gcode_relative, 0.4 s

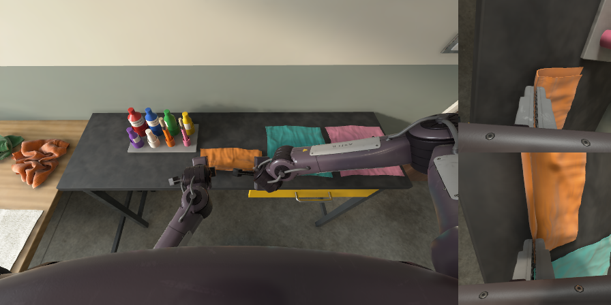R 483 -112 877, 55 0 -84, 84 0 55, 3. L 483 90 878, 55 0 -83, 83 14 54, 2. Base. Head 0 57. Camera 124 -1 1569, 54 0 -84, 0 -100 0

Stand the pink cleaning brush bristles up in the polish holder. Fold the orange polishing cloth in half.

T1 G91 G1 X-3.7 Y-0.6 Z-3.1 A0.0 B-1.3 C0.0 S4.1
T2 G91 G1 X-4.5 Y0.3 Z-3.7 A0.0 B-1.3 C0.0 S1.9
